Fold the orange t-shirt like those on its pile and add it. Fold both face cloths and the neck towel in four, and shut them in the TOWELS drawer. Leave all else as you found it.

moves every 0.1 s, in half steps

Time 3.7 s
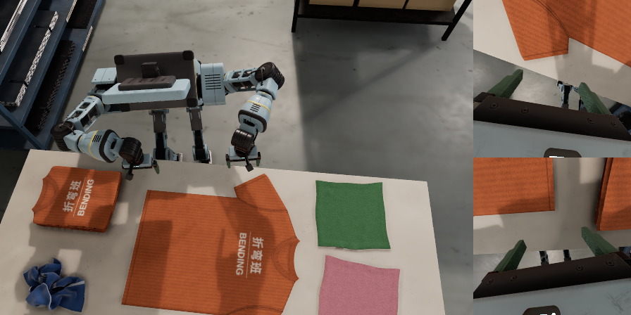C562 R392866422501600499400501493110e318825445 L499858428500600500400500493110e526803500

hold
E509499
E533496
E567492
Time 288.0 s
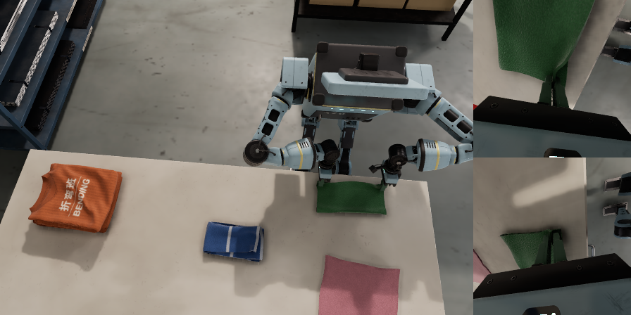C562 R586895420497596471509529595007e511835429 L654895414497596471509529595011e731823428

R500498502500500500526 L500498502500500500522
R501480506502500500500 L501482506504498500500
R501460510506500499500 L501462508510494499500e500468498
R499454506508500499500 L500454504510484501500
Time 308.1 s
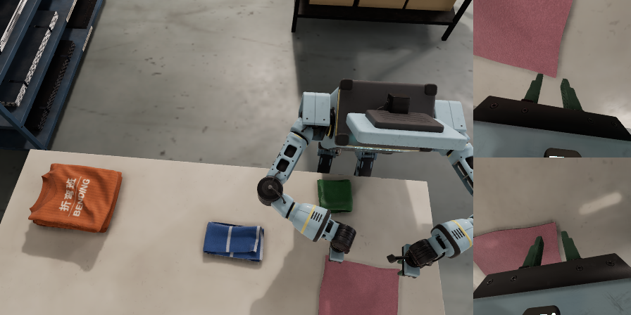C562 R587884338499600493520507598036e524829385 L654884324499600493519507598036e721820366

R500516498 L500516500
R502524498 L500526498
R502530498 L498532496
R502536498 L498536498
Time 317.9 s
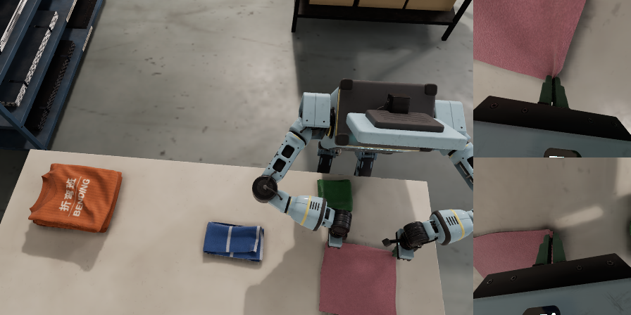C562 R589894353498599487515513598005e519834390 L655893342498599488515512598004e729825369

R500498544496496502500 L505498554494496499500
R500498546496496500500 L503498554494496501500
R500500546496496500500 L505498556496496500500
R498500546496496502500 L505498558496496500500
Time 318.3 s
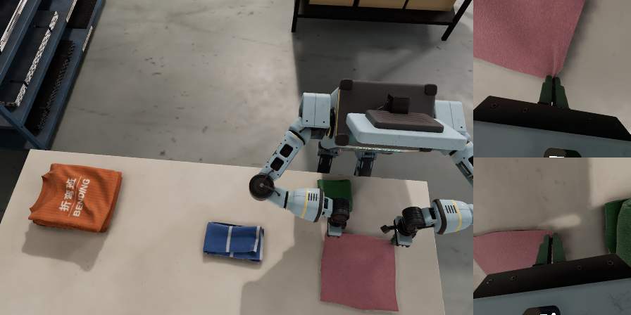C562 R589893363498599484512516598005e516835392 L656893354498599484512516598004e732825371

R498500542496496502500 L505500554496496500500
R497500538496496502500 L504500548496496500500
R499502528 L503500538
R498502520 L502500526e500496500
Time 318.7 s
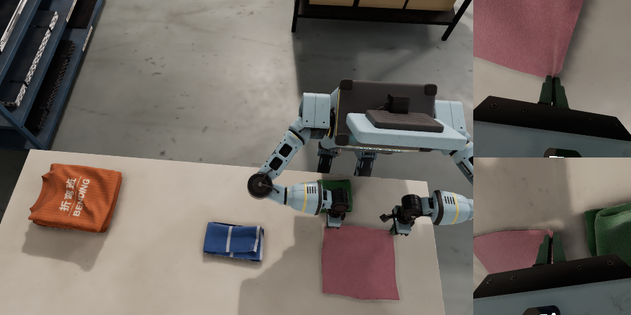C562 R589893370497598481510519598005e515836393 L656893363498598481510519598004e733826372

R497500510500500500500 L501502514500498498500
hold
hold
L502500498
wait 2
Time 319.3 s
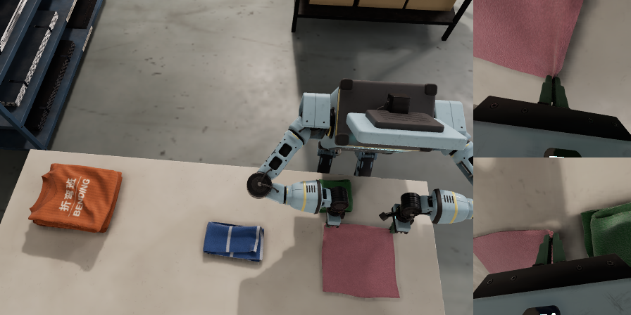C562 R589893371498598481510519598005e514836394 L656893365499598481510519598004e733825371

R497494494 L501494494
R497486488502500502500 L501486488502500500500
R498476478504500502500 L500476478504500500500
R497468470504500502500e503472490 L499468470504500500500
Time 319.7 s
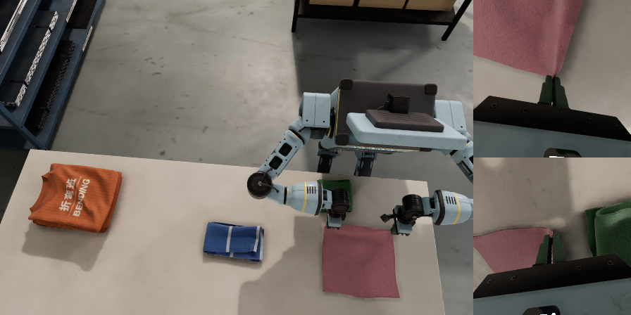C562 R589889368498598483509517598005e514834393 L656889362498599483510517598004e733824372

R494462460506500499500 L497460462506500499500
R494458454508500499500 L496458456506498497500
R496458450508500501500 L496458450508498497500
R495462448508500501500 L495462448508500499500
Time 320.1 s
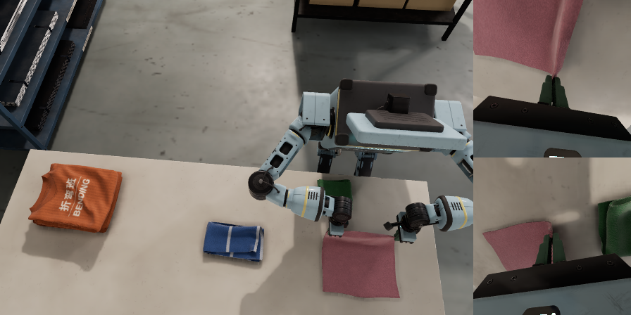C562 R588881359498599488509512599005e516828391 L655880353499599489510512599004e732819370

R495462446510500499500 L497464446510500499500
R495462442510500499500 L495464444510500499500
R495468440510500499500 L495468442510500499500e475482488
R494474438512500499500 L495472440510500499500e469480487
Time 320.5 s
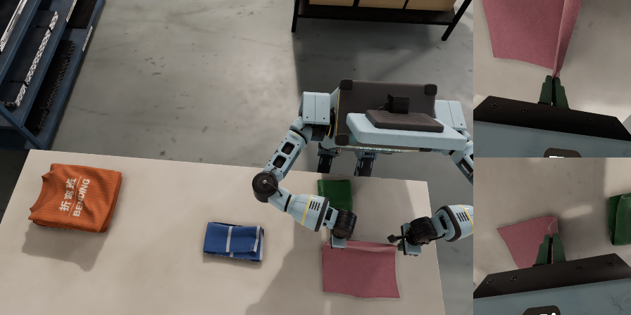C562 R587874347499600496509504599005e520824388 L654873341500600496510504599004e728815369

R492482438512500499500 L495484440512500499500
R494492438510500499500 L495494440512500499500
R495510440510500499500 L495512442512500497500
R495520440510500499500 L495522442510500497500
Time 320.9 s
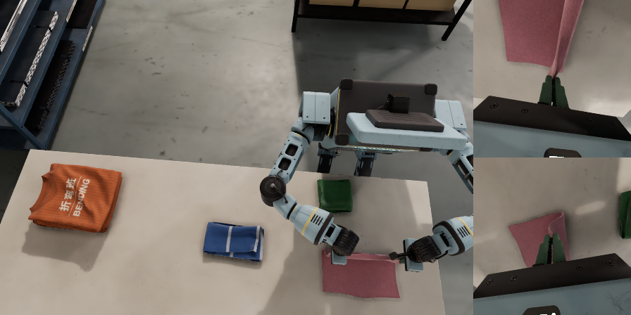C562 R586873334500600504510496599005e527823383 L652873329501600505510495599004e720815365

R495532440512500499500 L493532442510500499500
R495536442512500499500 L495536442510498499500
R495538444510500499500 L495540446510500499500
R495538446506500499500 L496538450510500499500
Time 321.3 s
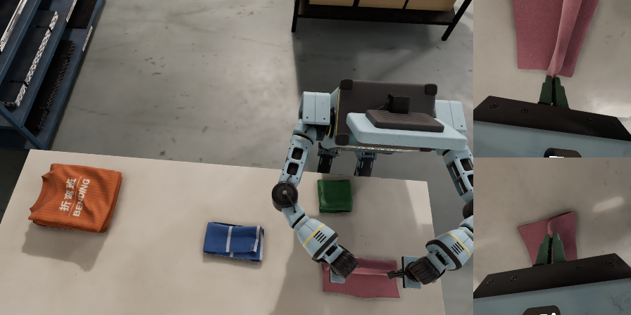C562 R585881322501599513509487599005e537826379 L651881317501599512510488599004e709820363

R496542450506500499500 L496542452508500499500
R496544450506500499500 L496544452506500499500
R496542454506500499500 L496544458506500499500
R497540462504500502500 L497542466506500499500
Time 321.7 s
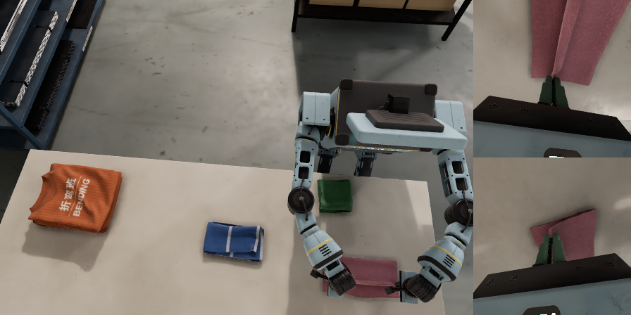C562 R584890313501598518510482598005e552829375 L650890308501598518509482598004e695826361

R498534472504500502500 L498534474
R498524480502500500500 L498524482502500498500
R499512488 L499512490502500498500
L500506498
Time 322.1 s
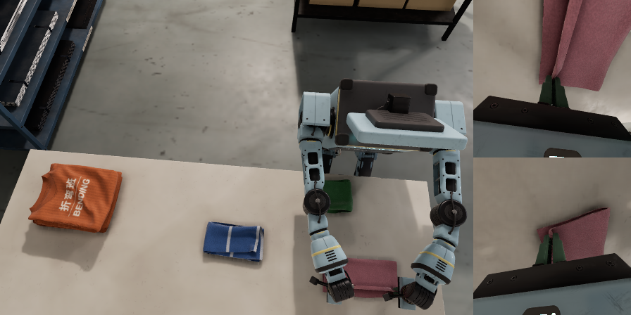C562 R583895310502598520509480598005e566831374 L650894305502598519509481598004e684830362

hold
hold
R500498504 L501498510
R499498508500500500511 L502498518502500500512
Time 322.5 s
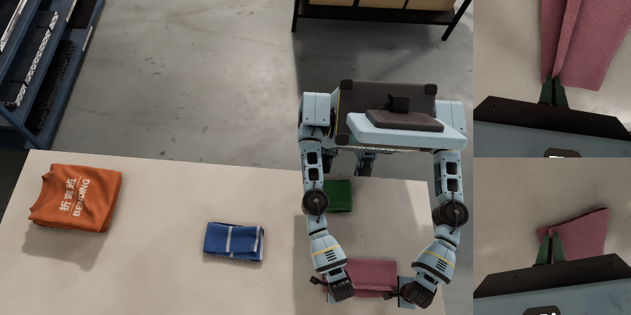C562 R584894310501598519509481598005e565831374 L650894306502598519509481598005e685830362

R499498506 L503496512
R500496500500500500524 L500494502500500502519
R501486494494500501500 L497484492496502502500
R499474492486500501504 L499474486492500501503
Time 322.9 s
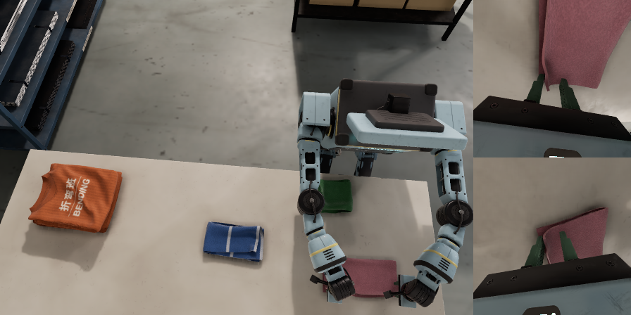C562 R584892309501599516510484598034e561830374 L650892306502598518510482598033e689829362

R497464494484494501500 L497464488492488501500e516472497
R496462500486490499500 L497460494494478501500
R494464505490486499500 L502462500498470500500
R489470509494484499500 L503468506502466500500
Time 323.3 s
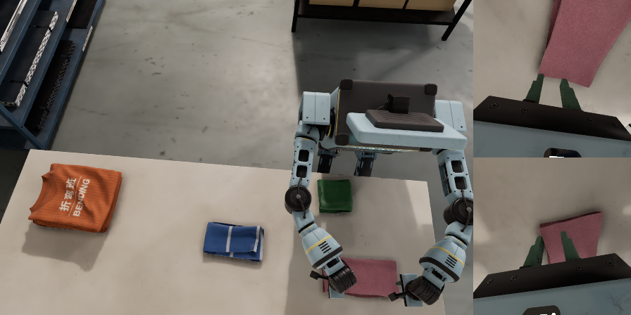C562 R582884310500600506501494600034e549827375 L650884305499599514492486599033e693824361

R485476515494482499500 L501472508504466500500
R483476518494482499500 L501474510504466500503
R480476518494482501500 L503478512504464500500
R480478518496484500503 L501486512504466500500
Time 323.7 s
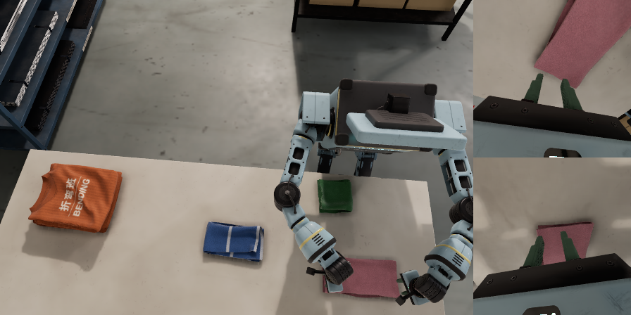C562 R578879313499600501488498599034e539824378 L650879307495599516467483593036e697821361

R478480520496480500500 L501492510502466500500
R476480520498478500500 L501496510500466498500
R472480523498476500500 L501498510500464498500e524492502
R468480523498474500500 L501500508500464500500
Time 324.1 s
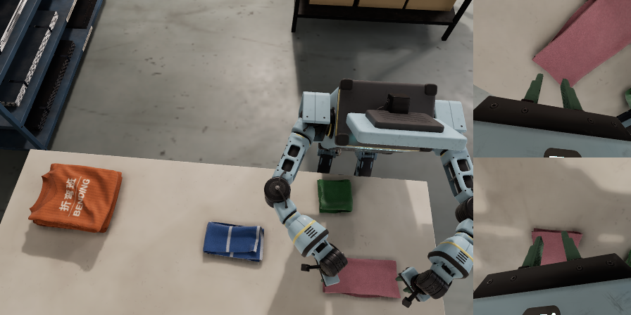C562 R573875318499600499471501596037e530823381 L650878309492599514443484581036e702821361

R462480525500472500500 L501500508500466500500
R458480528500472500503 L501502510500466498500
R453482530500472500500 L501502510498464498500
R449482531500472500500 L501502510498464500503
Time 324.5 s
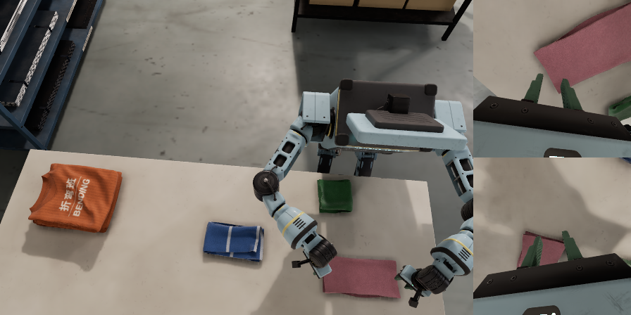C562 R563870324499600498452501588040e520821387 L651879311490599511424485563037e708820362

R445482533500472500500 L501500510500466500500
R443484533498474500500 L501502510500466498500
R439484536498474500500e448486545 L501502510498466498500e518492504
R433484538500472502503 L501504510498464500500e520492504
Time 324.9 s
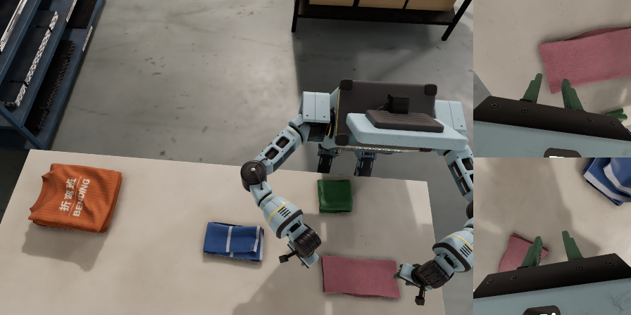C562 R550867331499600496435502576040e509819396 L651879313488599507410487542039e712820363

R431486538500472502500 L501504512500464500500
R429488538500474500500 L503506512500466498500
R433488536500476500500 L501504510500470498500
R441490533500480500500 L501504508500474500500
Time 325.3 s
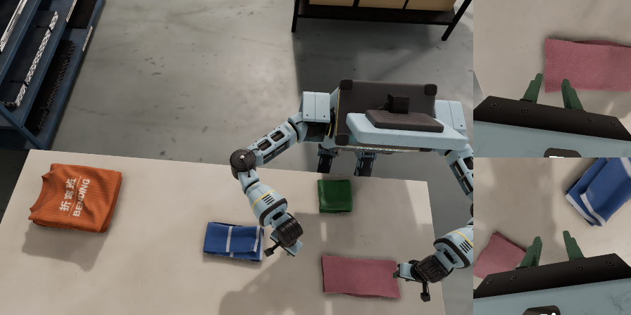C562 R536864340499600496421502562043e499818408 L651880316488599503403488519039e716820364

R454494526498484500500 L501506506500480500500
R467496517500488500500 L500504504500486500500
R485498507 L500502502
R494500503 L500502500500498500500
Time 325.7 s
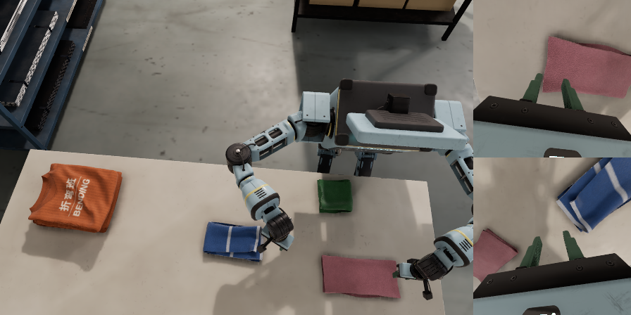C562 R530863343500600495417502556043e495818414 L651881316488599502401488510039e717820365

L500500500
hold
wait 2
L500506500
L500514500
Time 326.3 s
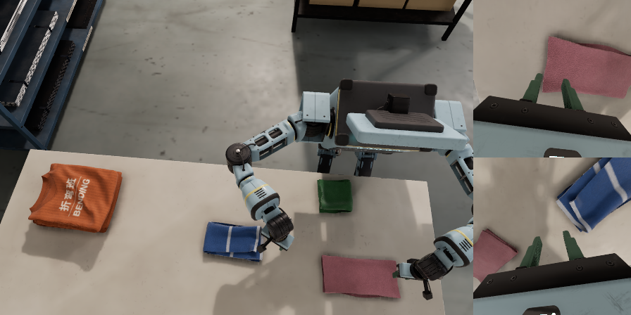C562 R529863343499600495417502556043e495818414 L651881316488599502401488510039e717820365

L500522500500498500500
L498528498
L498534498
L498536498498498500500e494510499
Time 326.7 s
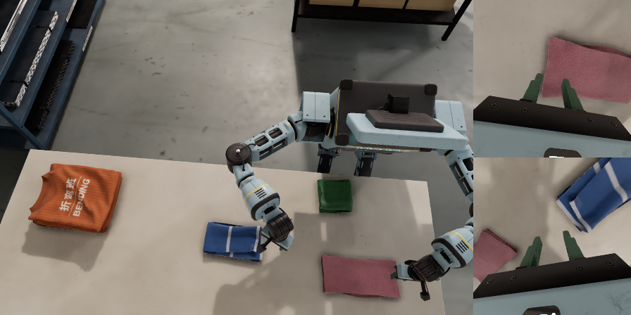C562 R530863343499600495417502556043e495818414 L651887316488599502401488509039e716823364

L498534500
L498528500
L498526500
L500516498
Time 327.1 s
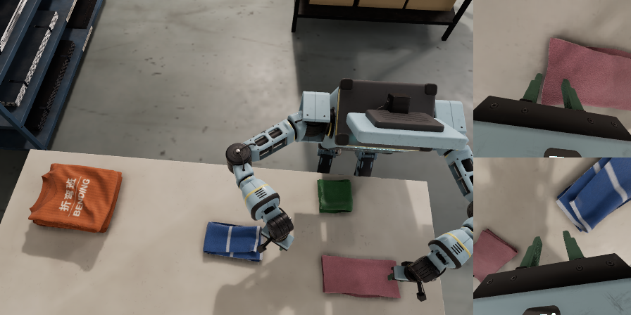C562 R530863343499600495417502556043e495818414 L650893316488599501401488508039e715826364

L500508500
L500502500
hold
hold
L500502500
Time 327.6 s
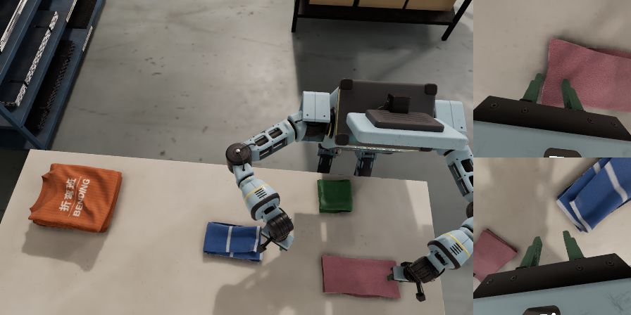C562 R530863343499600495417502556043e495818414 L650895316488599501401488508039e715826364

L500504500
L500506500
L498508500
L498508500
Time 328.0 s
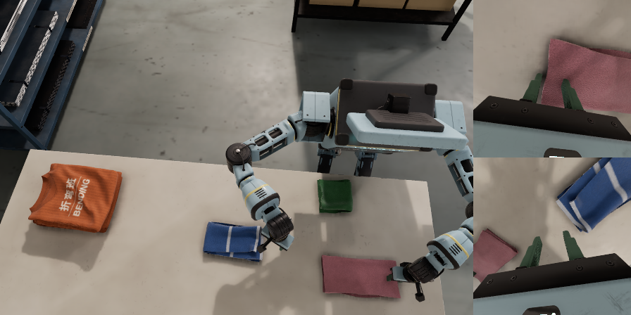C562 R530863343499600495417502556043e495818414 L650896316488599501401488508039e715827364

L500508500
L500508500
L498508500
L498508500500498498500
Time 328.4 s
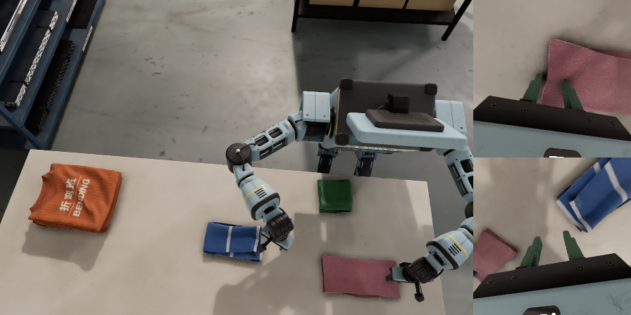C562 R530863343499600495417502556043e495818414 L650897316488599501401488508039e715828364

hold
L500508500500500500500
hold
L498508500500500500494
hold
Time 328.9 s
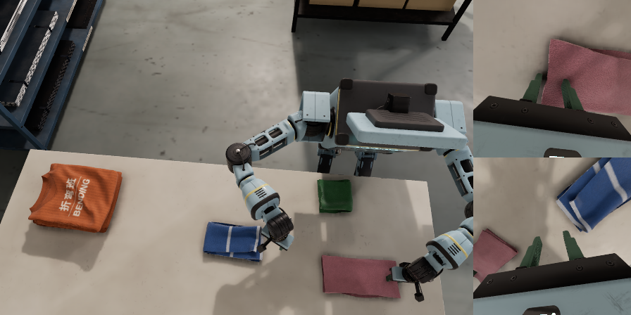C562 R530863343499600495417502556043e495818414 L650897316488599500401488508034e714828364

hold
hold
L500506500500500500490
L500508500500500500490
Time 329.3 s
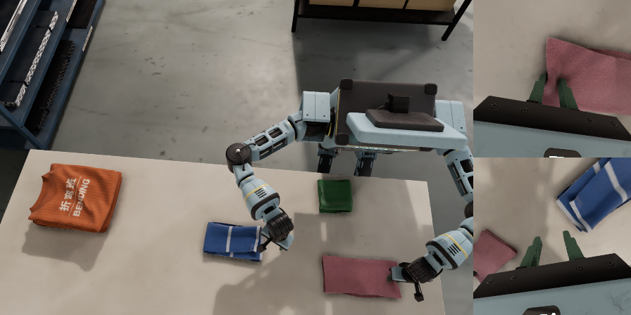C562 R529863343499600495417502556043e495818414 L650897316488599500401488508024e714828364

L504508502500500500503
hold
L502508502502500498490
L500508500502500498490
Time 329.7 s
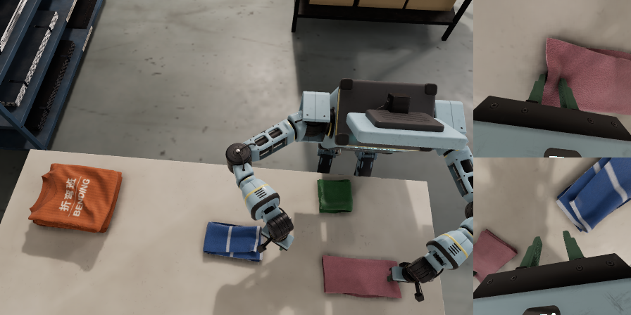C562 R530863343499600495417502556043e495818414 L650897316487599500401487508025e715828364

L502510500
L502510502
L502510502500500498493
hold
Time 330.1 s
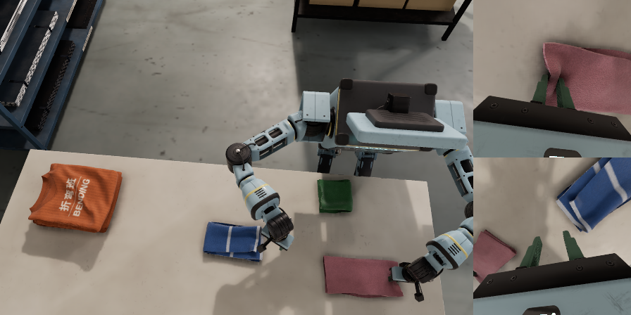C562 R530863343499600495417502556043e495818414 L650897316487599500401487508016e715828364

L502508500
hold
L502510500502500498493
L502510500502500498493
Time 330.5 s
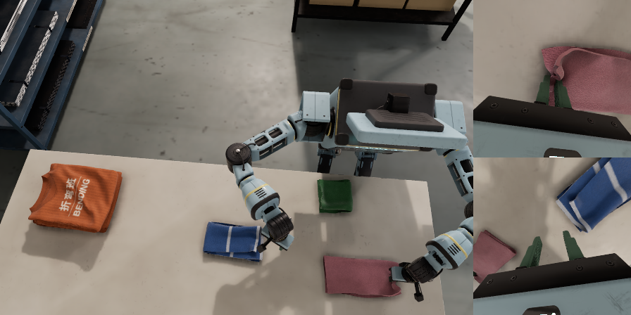C562 R529863343499600495417502556043e495818414 L650897316488599500401488508011e714828364

L504510502500500498495
L504508502500500500495
L504510500500500500495
hold
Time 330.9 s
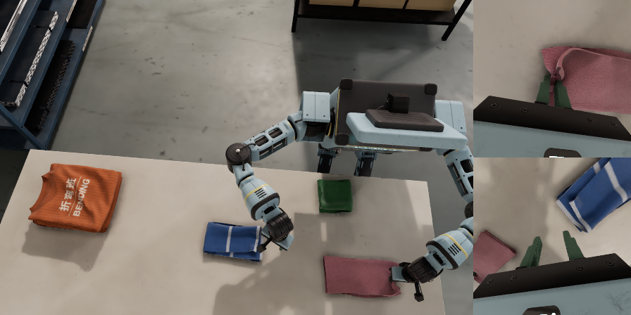C562 R529863343499600495417502556043e495818414 L650897316487599500401487508010e715828364

hold
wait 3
L498502500
L492492501500500496500
L482480502
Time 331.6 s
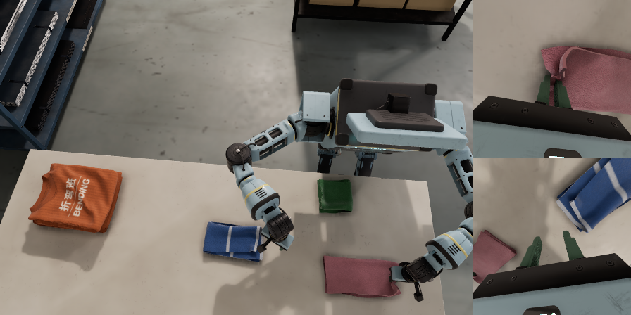C562 R530863343499600495417502556043e495818414 L649896316488599500401488508010e714827364

L470468503498500498500
L462458501496500498500
L458454502496500498500
L456458504496500498500
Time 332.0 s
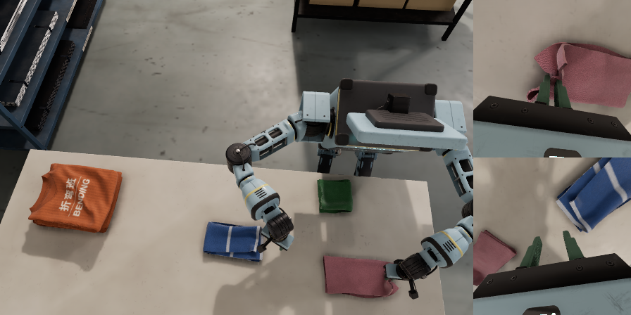C562 R530863343499600495417502556043e495818414 L641888316489599498401490508010e709823363

L454460502496500496500
L450462502496500496500
L446462503496500498500e455472494
L446464503494500497500
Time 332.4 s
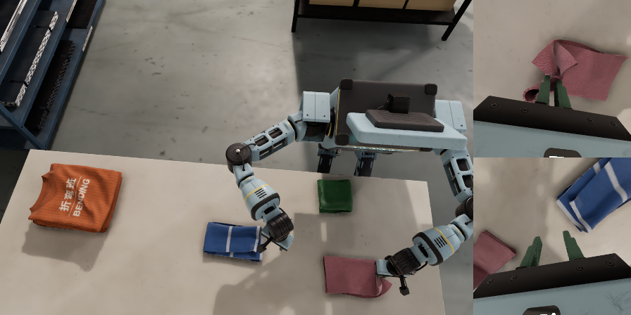C562 R530863343499600495417502556043e495818414 L631879317491599495401492509010e700818361

L444468503494500497500
L442480505494500497500
L444492503494500497500
L444506503494500497500
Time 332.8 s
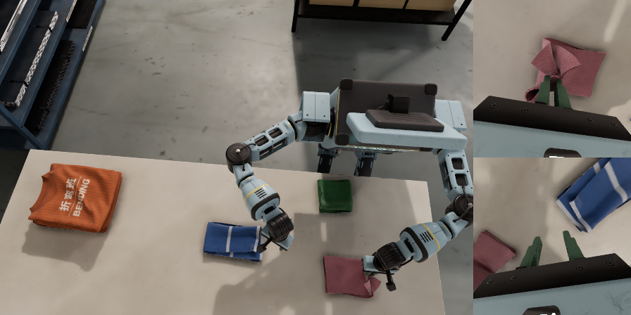C562 R530863343499600495417502556043e495817414 L618874318494599490401495509010e689816361

L442516503494500499500
L440526505494500499500
L442530505494500497500
L446534503494500497500e437512512
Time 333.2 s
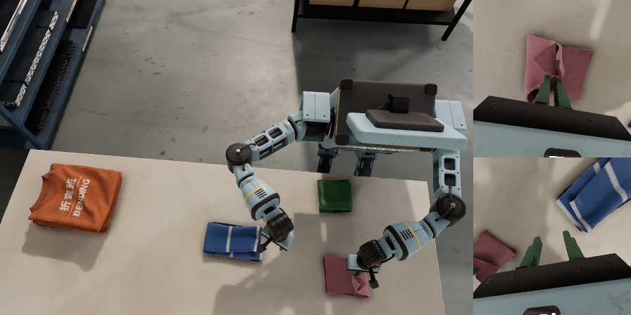C562 R530863343499600495417502556043e495818414 L606879319497599486400498509010e676819363

L448534503496500498500
L450536504496500498500
L452540504496502498500
L460540504496502498500
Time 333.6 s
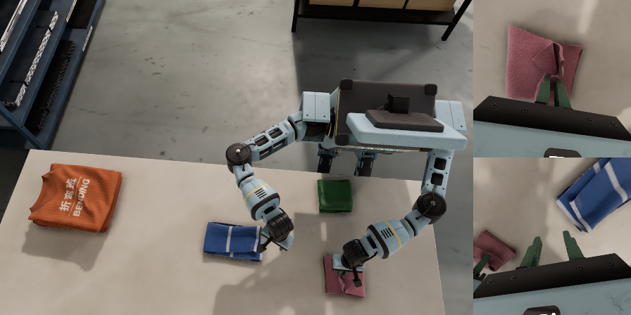C562 R530863343499600495417502556043e495818414 L595887320498599483400500509010e663823366

L468538503496500498500
L476528502
L484520499498500498500
L492510499
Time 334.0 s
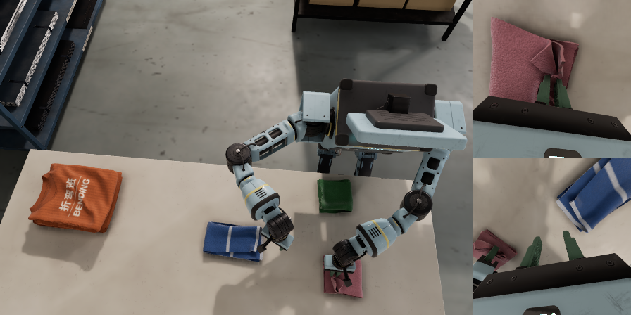C562 R530863343499600495417502556043e495818414 L590893320500598481400501510010e655827370

L496506500
hold
hold
L498502500498500502504
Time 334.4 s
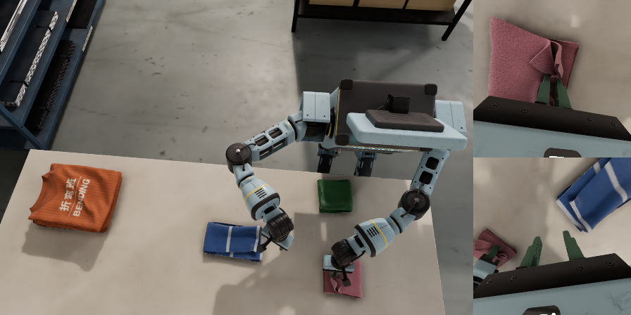C562 R530863343499600495417502556043e495818414 L589894320500598481400502510010e654828371

L498502500498500504510
L494498501499500506500
L490492499499500508512
L478480500497502510500
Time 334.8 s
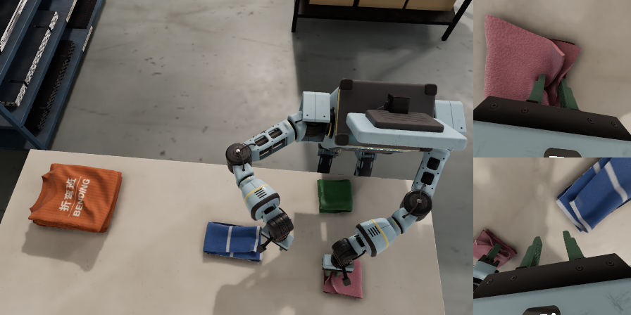C562 R530863343499600495417502556043e495818414 L588893320496598479400498510032e656827370

L472466501497502512503
L480448504499500510500
L496436504
L509444507
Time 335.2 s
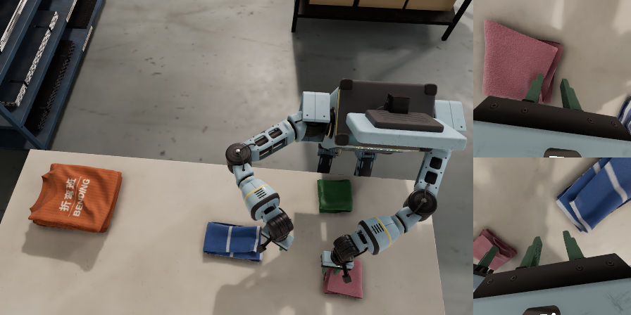C562 R529863343499600495417502556043e495818414 L584883321490597478401492510035e658823368

L515458511502500500500
L519468510
L521474508
L523478508500500498500
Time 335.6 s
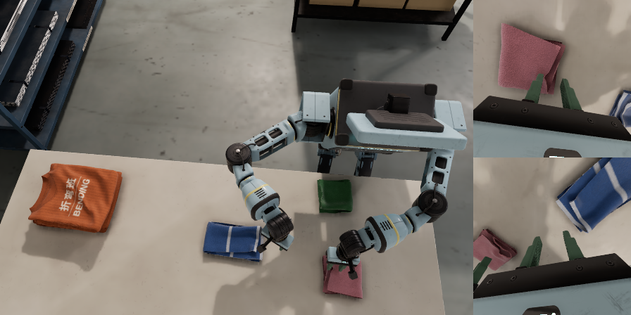C562 R530863343499600495417502556043e495818414 L588875323490597479401492510035e664818366

L529480509
L531482511500500498500
L537482509500500498500e541476490
L539482509500500498500e545478492
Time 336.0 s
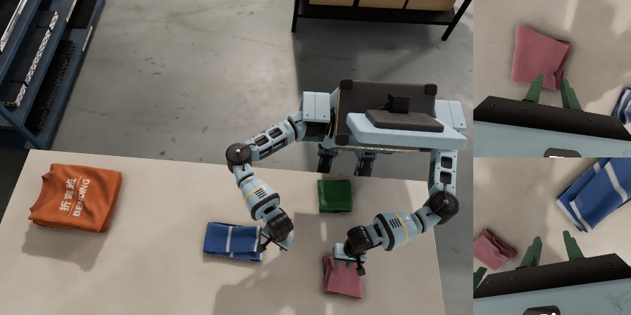C562 R530863343499600495417502556043e495818414 L594871325491597478401493510035e672814364

L543484508500500498500
L547486510500500498500
L551486509
L555486509500500498500
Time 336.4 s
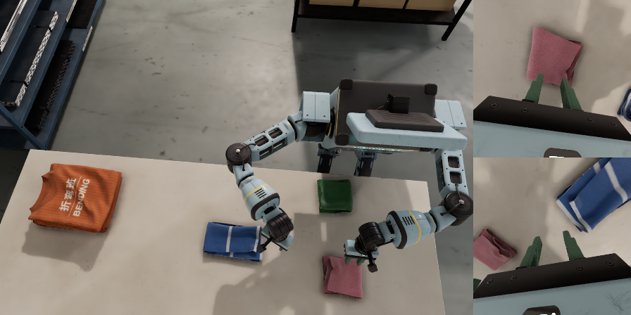C562 R529863343499600495417502556043e495818414 L605868327492597477401494510035e683812362

L557486509
L561488511500500498500e558486499
L565490510e564484502
L569490510500500498500
